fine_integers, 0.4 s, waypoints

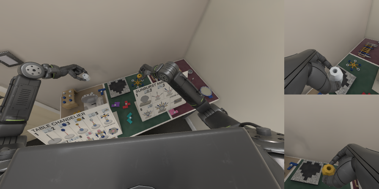R 492 -32 340, 3 57 -82, 99 9 9, 15, tips 12 19 104, 12 58 105, 6 37 55, -8 35 48, -18 35 44. L 503 285 355, -10 -56 -82, -98 18 0, 17, tips 12 -18 104, 13 -59 105, 6 -38 52, -9 -36 47, -18 -35 42. Base. Head -5 61. Camera 120 -15 781, 48 -4 -88, -9 -100 -1
49187,-3203,34022,-17892,-20089,-6520,1545,1219,1933,10449,1216,5764,10530,555,3712,5472,-818,3538,4834,-1840,3480,4388,50300,28492,35464,16865,-20197,5256,1736,1234,-1838,10439,1250,-5891,10512,553,-3777,5248,-888,-3565,4710,-1842,-3489,4243,0,0,0,-868,10635

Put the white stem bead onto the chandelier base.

49038,-2171,34123,-17972,-20176,-6430,71,1207,2554,10347,1291,5125,10408,551,3719,5406,-825,3615,4808,-1818,3481,4395,50151,29573,35285,16801,-20135,5389,185,1368,-3366,10036,1456,-4402,10116,553,-3779,5240,-906,-3586,4708,-1810,-3490,4233,2274,-3710,-801,-864,10631
